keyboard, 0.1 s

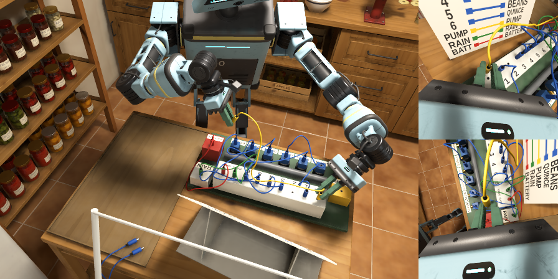R 73 757 787, 42 90 -14, -32 0 -95, 13. L 356 883 594, -70 64 -33, -43 -1 90, 13. Base. Camera 1023, 1 73 68, 100 -1 0

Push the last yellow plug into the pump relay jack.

R> x13 L> x13
